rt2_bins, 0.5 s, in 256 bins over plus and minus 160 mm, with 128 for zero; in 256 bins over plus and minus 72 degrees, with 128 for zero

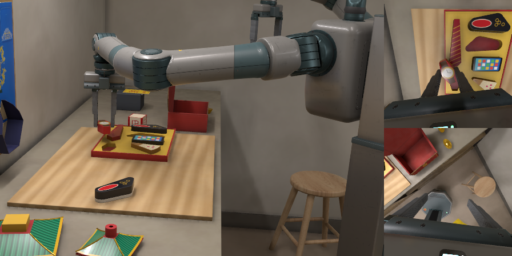R 504 -134 320, 0 0 -100, 0 -100 0, 128. L 592 553 89, 1 0 -100, -60 -80 0, 43. Base. Camera -803 1483 545, 70 -67 -27, -68 -73 5

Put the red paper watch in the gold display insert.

0 128 128 128 128 128 128 0 88 144 121 128 128 97 175 128 128 128
